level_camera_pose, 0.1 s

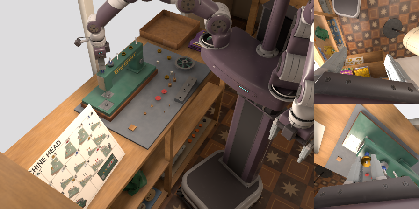R -265 965 1150, -1 100 0, -23 -1 97, 23. L 388 799 567, 0 100 0, 61 0 -79, 94. Base. Camera 1230, -1 73 68, 100 1 0
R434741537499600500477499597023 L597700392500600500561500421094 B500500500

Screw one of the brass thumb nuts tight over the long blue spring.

R434741537499600500478499597017
